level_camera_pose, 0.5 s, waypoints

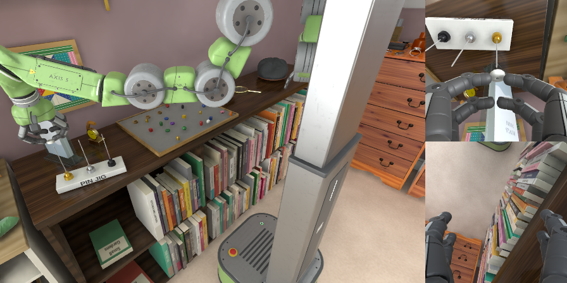R 469 463 1226, 1 100 0, -93 0 37, 126, tips 18 -74 147, 18 74 147, -18 74 147, -18 -74 147. L -513 369 603, -17 94 30, -87 0 -48, 14, tips 18 17 131, 18 -14 131, -18 -9 129, -18 9 129. Base. Camera 549, -2 55 83, 100 3 0
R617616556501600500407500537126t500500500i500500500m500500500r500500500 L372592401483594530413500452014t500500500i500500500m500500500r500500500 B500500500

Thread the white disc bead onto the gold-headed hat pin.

R617616556500600500407500537126 L372596401484594530413500452000t500497498i500504498
